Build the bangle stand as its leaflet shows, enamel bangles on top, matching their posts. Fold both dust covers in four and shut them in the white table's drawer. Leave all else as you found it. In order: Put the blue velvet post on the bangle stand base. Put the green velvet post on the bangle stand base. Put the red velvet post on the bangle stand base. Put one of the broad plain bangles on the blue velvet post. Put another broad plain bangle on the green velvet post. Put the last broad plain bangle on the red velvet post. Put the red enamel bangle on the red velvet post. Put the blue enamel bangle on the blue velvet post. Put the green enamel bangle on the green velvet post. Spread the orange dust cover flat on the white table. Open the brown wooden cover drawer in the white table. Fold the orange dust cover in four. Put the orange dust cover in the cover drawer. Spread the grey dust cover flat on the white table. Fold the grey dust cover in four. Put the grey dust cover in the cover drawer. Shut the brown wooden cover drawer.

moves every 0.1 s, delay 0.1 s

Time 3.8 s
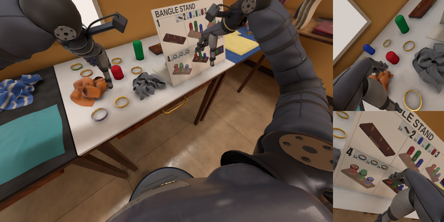C554 R541563369500600500465500594096t515488623i521606624m504606625r487607622l472604602e607563316 L447564336500600500535500406096t515512623i521394624m504394625r487393622l472396602e387532273 E479554

hold
E508498
E529493
E559485
E591477
E618470
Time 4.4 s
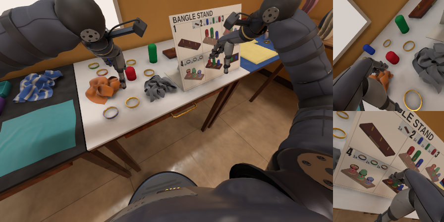C551 R569564356500600500486500599096t515488623i521606624m504606625r487607622l472604602e622564291 L470565344500600500515500401096t515512623i521394624m504394625r487393622l472396602e398533295 E492551

E638465
E648462
E649462
E638465
E618470
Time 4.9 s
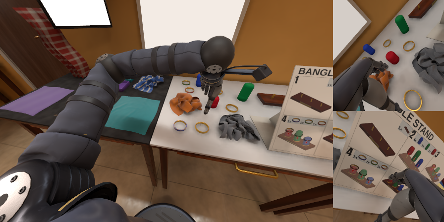C539 R639569259500600500565500576096t515488623i521606624m504606625r487607622l472604602e625568176 L565569326500600500435500424096t515512623i521394624m504394625r487393622l472396602e481538347 E540539

E589477
E555486
hold
hold
hold
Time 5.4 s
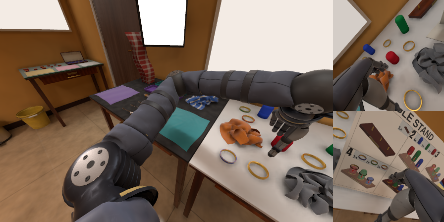C535 R642570223500600500582500558096t515488623i521606624m504606625r487607622l472604602e608570146 L587570306500600500418500442096t515512623i521394624m504394625r487393622l472396602e510539348 E555535

hold
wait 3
E490500
E470499
E442497
E413495
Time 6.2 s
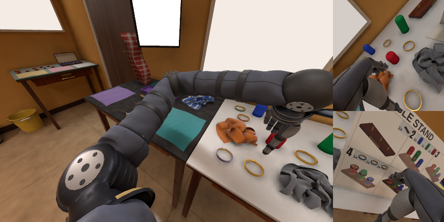C535 R642570239500600500575500566096t515488623i521606624m504606625r487607622l472604602e616570158 L578570315500600500425500434096t515512623i521394624m504394625r487393622l472396602e498539348 E549535

E386494
E364493
E348493
E339492
E337492
